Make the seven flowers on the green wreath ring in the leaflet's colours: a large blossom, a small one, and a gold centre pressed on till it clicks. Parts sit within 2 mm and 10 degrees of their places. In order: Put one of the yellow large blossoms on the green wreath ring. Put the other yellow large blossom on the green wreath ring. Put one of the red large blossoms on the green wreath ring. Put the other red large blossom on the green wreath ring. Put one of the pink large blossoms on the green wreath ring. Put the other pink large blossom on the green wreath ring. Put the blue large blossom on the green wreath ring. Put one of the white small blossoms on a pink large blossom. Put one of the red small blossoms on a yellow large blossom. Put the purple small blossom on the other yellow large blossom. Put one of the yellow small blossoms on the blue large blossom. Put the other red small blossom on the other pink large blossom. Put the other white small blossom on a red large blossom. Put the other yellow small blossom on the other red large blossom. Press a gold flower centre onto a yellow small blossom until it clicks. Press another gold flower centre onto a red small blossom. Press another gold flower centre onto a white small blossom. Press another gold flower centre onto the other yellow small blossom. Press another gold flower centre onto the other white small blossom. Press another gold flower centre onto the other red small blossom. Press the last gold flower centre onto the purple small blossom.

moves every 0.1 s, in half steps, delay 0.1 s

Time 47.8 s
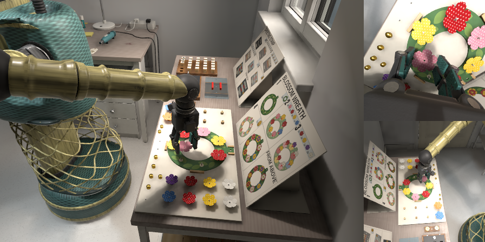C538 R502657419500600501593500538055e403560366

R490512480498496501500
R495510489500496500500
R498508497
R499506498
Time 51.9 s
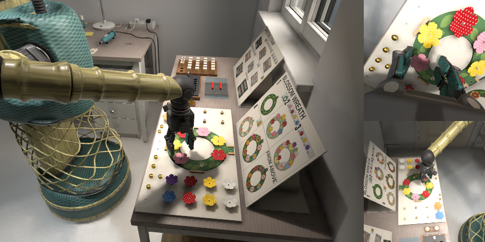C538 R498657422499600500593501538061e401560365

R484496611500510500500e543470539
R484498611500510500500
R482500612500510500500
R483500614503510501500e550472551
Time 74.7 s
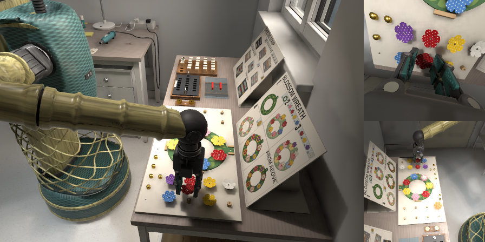C538 R504657379499600500598501482040e391564359

R478498605500498500500e510478513
R478498605501496502500e514480515
R477498603501496502500e517480516
R477500601500496500500e520480518
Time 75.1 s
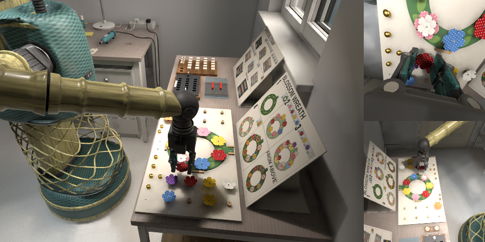C538 R500656401500600500599500485040e394559362

R478500598e521480520
R480502590503498501500
R484502580503496501500
R485506568
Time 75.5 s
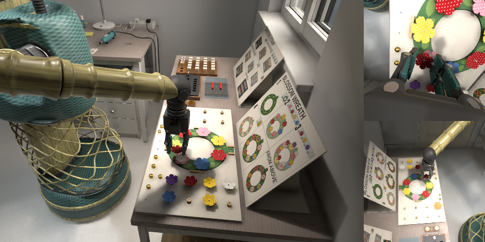C538 R496656418500600500599500486040e398556365

R489508554500496500500
R492510537e516500507
R494510525501498502500
R497510514503498501500
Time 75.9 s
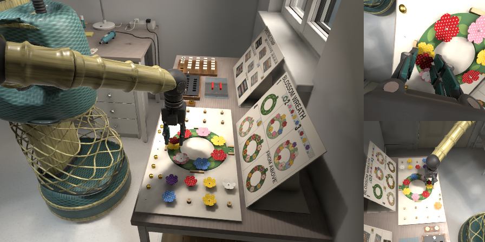C538 R493658430500600499599500489040e402553369

R500508507
R499506503
hold
R500502500
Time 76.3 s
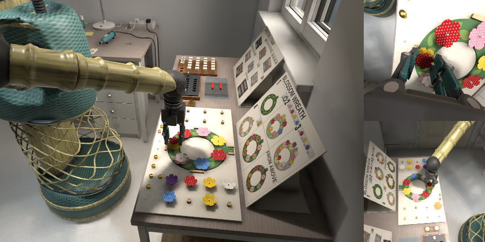C538 R493660432500600500599500490040e404554369

hold
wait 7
R500500500
R500504500
R500508500
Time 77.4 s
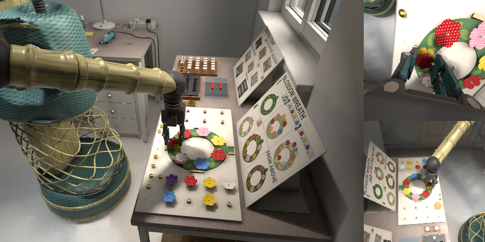C538 R493661432500600501599500490040e404554369

R500508500
R498508501
R498510501
R500510500
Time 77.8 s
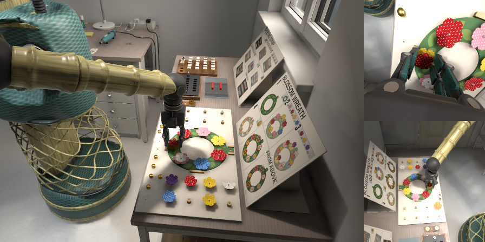C538 R493662432500600501599500490040e404554369

R501508502
hold
hold
R500498500
hold
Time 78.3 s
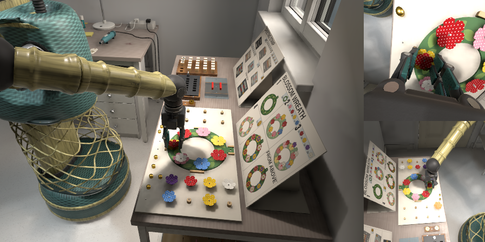C538 R493664432500600501599500490040e405555369

hold
R500500500500500500506
hold
hold
hold
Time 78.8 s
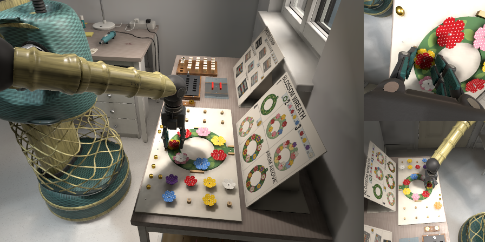C538 R493664432500600501599500490046e405555369

R499496503
R499488503
R499478498
R498470478498498501500
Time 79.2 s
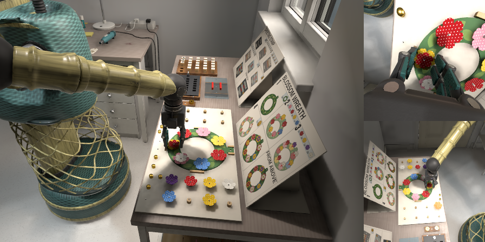C538 R493662432500600501599500490046e404554369

R500468453498494501500e466506479
R501476425500492500500e451520467
R499488402500490500500e446528462
R498496393500490500500e448530464
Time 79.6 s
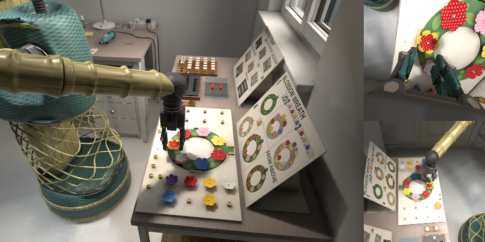C538 R493657420500600500600500494046e397556365

R499498395500490500500e452528468
R498500405498490501500e460526473
R500502416498490501500
R500504434498490501500
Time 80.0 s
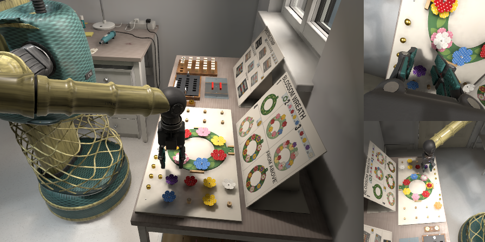C538 R492657398499600501600501502046e387562358

R500504451497490499500
R500506469499490498500
R501508486499492498500
R501508497
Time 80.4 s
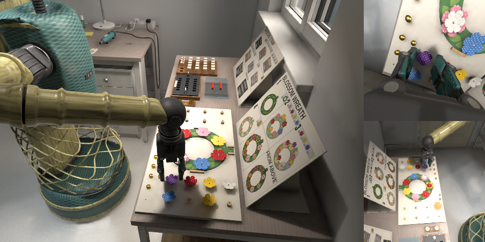C538 R492659388500600501599500510046e382565355

R500504500498498501500
hold
hold
hold
hold
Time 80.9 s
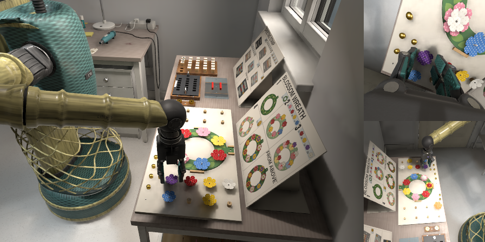C538 R492659388499600500599501511046e383565355

hold
R500504504
R500510504
R501516502
R501518502
R501514502e502512496
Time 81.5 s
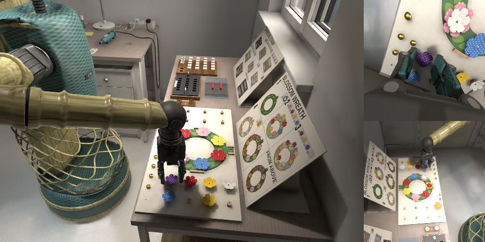C538 R492661388499600500599501511046e384566356

R498508501e500512496
Re499504498
hold
R501498502
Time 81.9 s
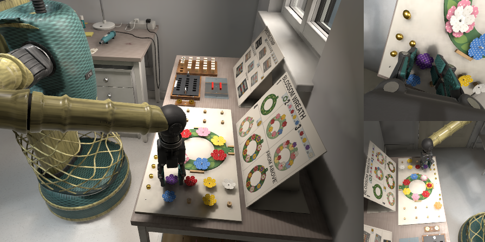C538 R492664388499600500599501511046e384567355

hold
hold
hold
R501498502500502500492
hold
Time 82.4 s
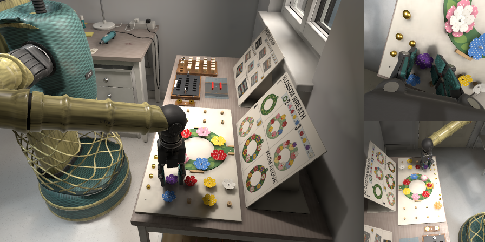C538 R492663388499600500599501511046e384567355

hold
hold
R498494501
R498484501
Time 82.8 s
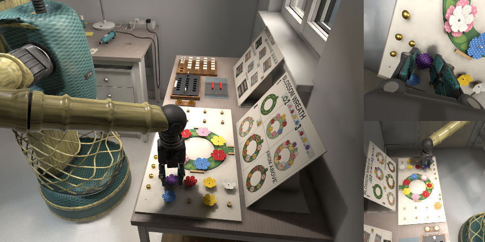C538 R492663388499600500599501510040e384567355

R506474510
R521468527500502500500
R541472548500506500500
R557482566500508500500e569476535
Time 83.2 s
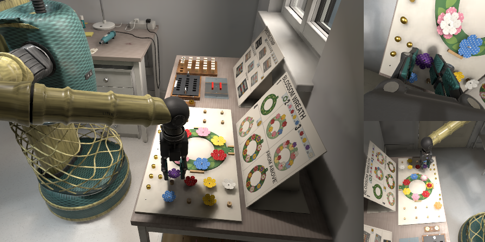C538 R497657393500600500600500508040e389563358

R569492578500506500500e583480543
R572498583500506500500e590480551
R572500583500508500500e587482554
R573498584502508499500e587488557
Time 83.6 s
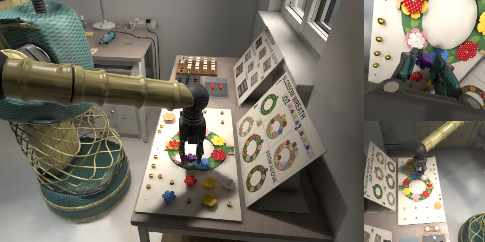C538 R510656408499600500600501503040e403559366

R571500581501506497500e579492557
R567500579499506498500e575494557
R561500573500506500500
R557502566502506499500
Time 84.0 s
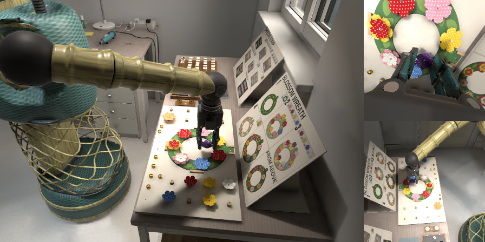C538 R525656425499600500600501498040e421557379

R547506553501508497500
R537508541501508497500
R525508529501506497500e527510521
R517510520500506500500
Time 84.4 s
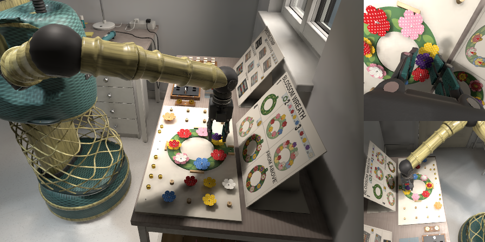C538 R535658435499600500600501493040e432557389

R509512511500504500500
R504508507
R499504503501502497500
R500502500
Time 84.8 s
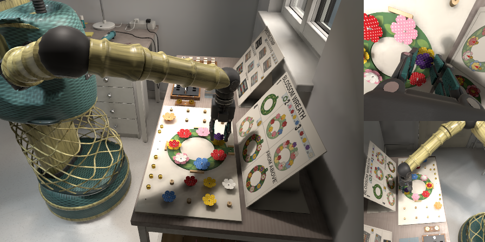C538 R536660438499600500600501491040e435559391

R500502500500500500500
hold
hold
hold
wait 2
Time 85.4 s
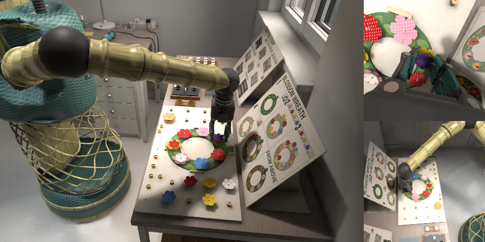C538 R536660437500600500600500490040e435559391

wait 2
R501500502
R501502502
R500504500500502500500
R500508500
R500508500
R500510500
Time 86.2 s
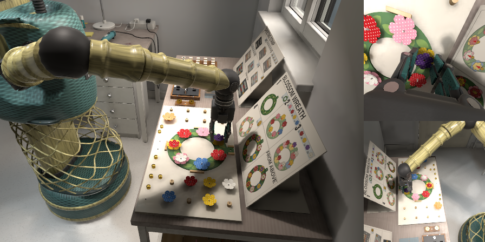C538 R537661437500600500599500489040e436559391

R498510501
R499510503
R501508502
hold
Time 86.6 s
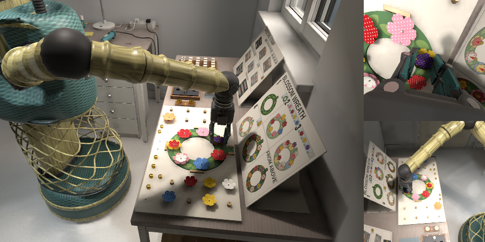C538 R536663437500600500599500489040e436560391

hold
hold
R500500500500500500506
hold
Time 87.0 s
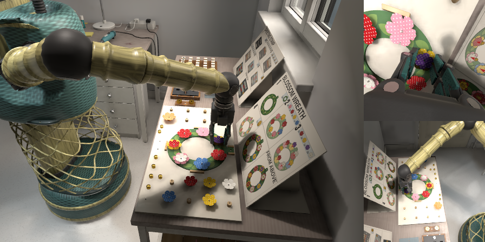C538 R537664437500600500599500489040e436560391

hold
R498498501
R498494501
R500484500
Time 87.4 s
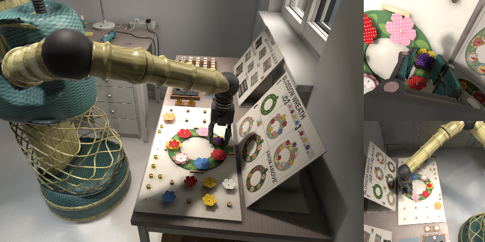C538 R537664437500600500599501489046e436560391

R498476492500502500500
R495468477500510500500
R491470454500516500500e471492476
R486478427500518500500e464498464
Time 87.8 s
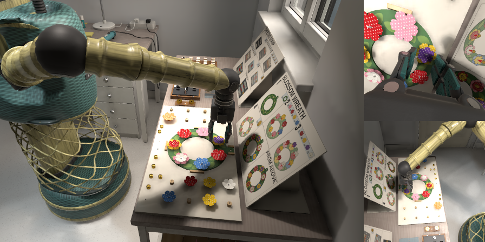C538 R536658434500600500599500485046e434558390

R481490408500520500500e458502458
R480496402500522500500e456504459
R479498400500520500500e456506459
R479498400498520501500e457508461
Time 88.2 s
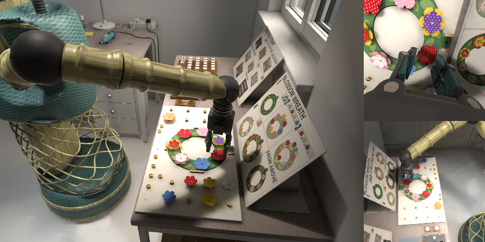C538 R532657415500600501595500470046e425558382

R479498400498520501500e459510464
R479500400498520501500e460510466
R480498402500520500500e462508469
R479498405500522500500e464508473
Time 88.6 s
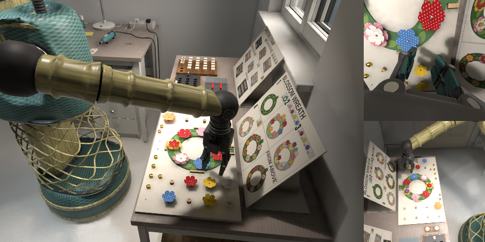C538 R527657393500600501590501456046e416560374

R480500414498522501500e469510477
R485500425498520501500e477510481
R487504437498520501500
R489506451499520498500
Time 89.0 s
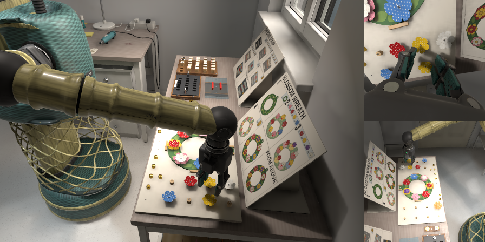C538 R523657375499600501582501443046e410562368

R494506466499520498500
R497508483498518501500
R500508496498512501500
R500504500500508500500
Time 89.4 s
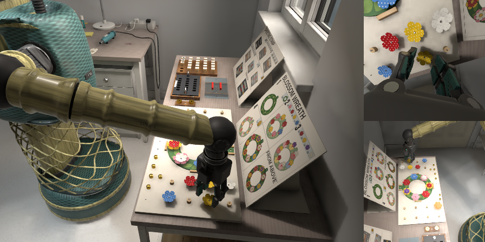C538 R522659369499600501573501432046e408563367

hold
hold
hold
hold
hold
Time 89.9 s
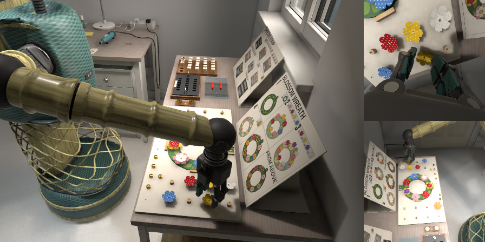C538 R521659368500600501571501430046e408563367

hold
R499506503500502500500
R499512503
R500516500
R500516500
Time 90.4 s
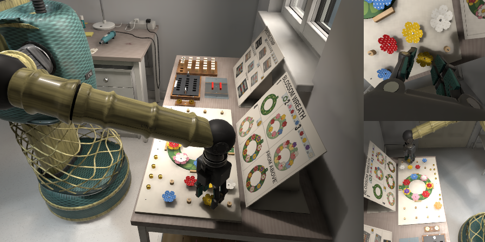C538 R521661369500600501571501429046e409564367

R498512501
R499506503
R500502500
hold
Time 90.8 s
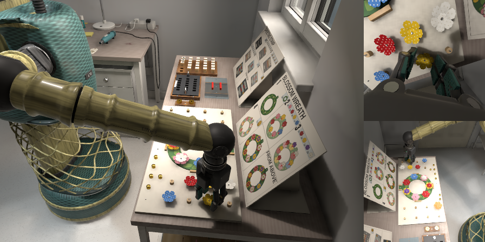C538 R521663369500600501571501429046e409565367

hold
hold
R499498503500500500492
hold
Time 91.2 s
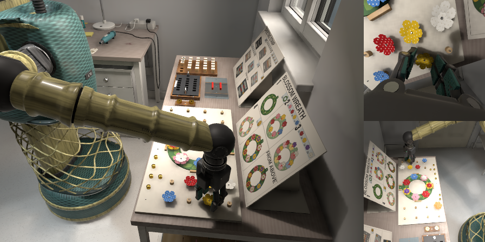C538 R521663368500600501571501429046e409565367

hold
hold
R500494500
R500484500e496500498
R500474512498504501500e493492500
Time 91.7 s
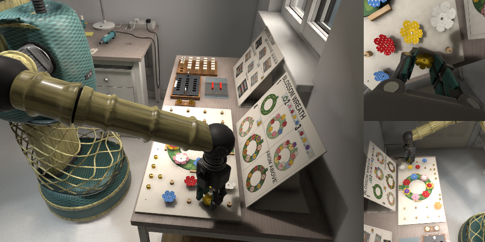C538 R521663368500600501571501429040e409564367

R497468530498508501500e494480506
R495470557500512500500e497472511
R491482581500514500500e500470516
R491492592500516500500e507470519
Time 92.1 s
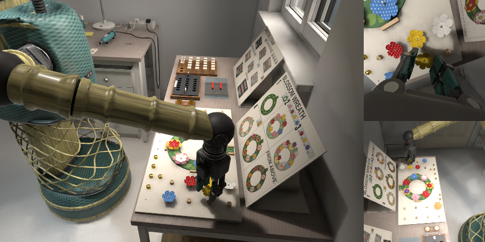C538 R521657377500600501566501425040e408559369

R492500594500516500500e511472522
R493500589500516500500e514476522
R493504580500518500500e515480521
R494508567501518502500
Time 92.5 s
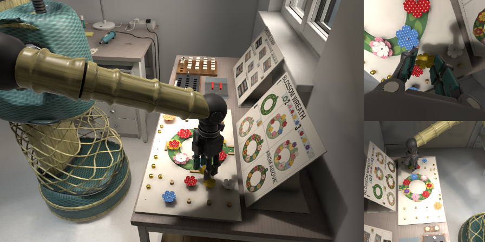C538 R519657394500600500557500418040e410555372

R494510551501516502500
R497510537502514499500
R499510524502512499500
R499508514500510500500
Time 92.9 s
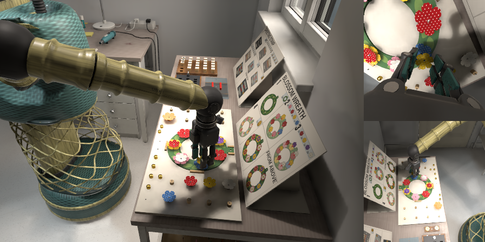C538 R518659405500600500547500412040e413551376

R500504507500508500500
R499502503
hold
hold
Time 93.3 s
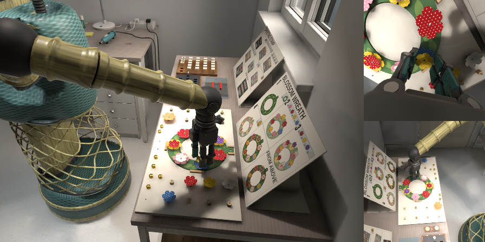C538 R518660407500600500542500409040e414551378

hold
hold
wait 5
R499500503500502500500
R501502502500504500500
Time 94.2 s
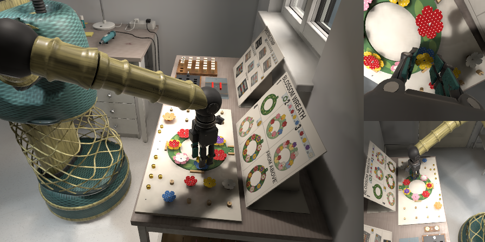C538 R518660407500600501541500409040e414551377

R501504502
R500506500
R498508501
R498510501
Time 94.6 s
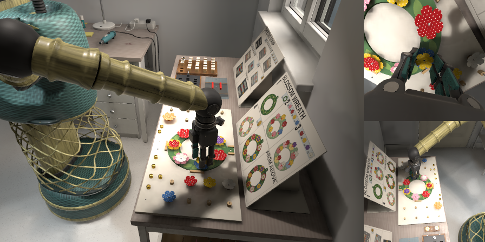C538 R518662407500600501540501408040e415551378

R501510502
R501508502
R500506500
hold
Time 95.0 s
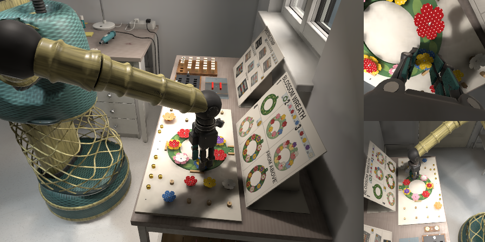C538 R518664407500600500540500408040e416552378

hold
hold
R501500502500500500506
hold
hold
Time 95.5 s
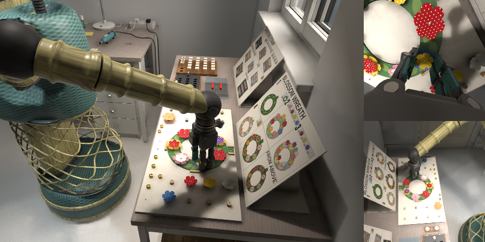C538 R518664407500600501540501408043e416552378

R498498501
R498494501e497504495
R500486500
R497478495500504500500
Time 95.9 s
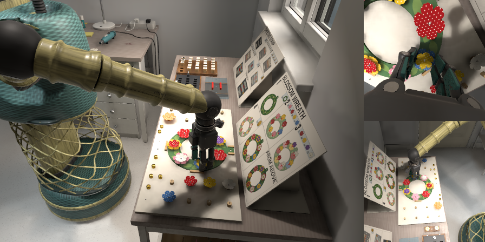C538 R518663407500600501540501408046e415552377

R492466486500510500500
R482466467500516500500
R471478445500518500500e457494475
R466492434500520500500e453504470
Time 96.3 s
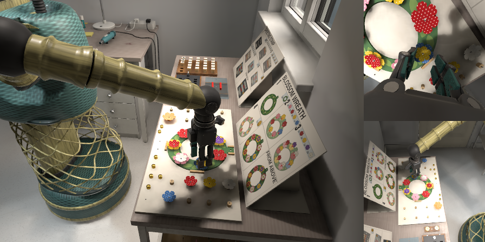C538 R515657402500600501532501405046e408550374

R467498435500522500500e458504474
R473502448498522501500e467504480
R478504460498520501500e477502486
R485508472500518500500
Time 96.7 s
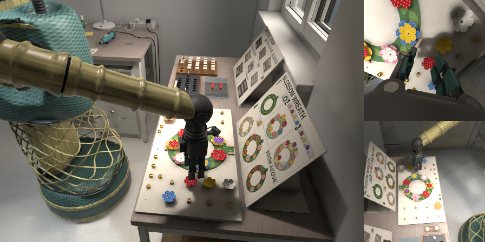C538 R510657391500600501519501402046e402550370

R494508487500518500500
R498508497498514501500
R501504502498510501500
hold
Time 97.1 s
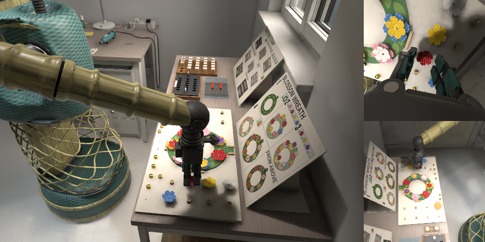C538 R508659387500600501506501400046e400550369

R498500501
hold
hold
hold
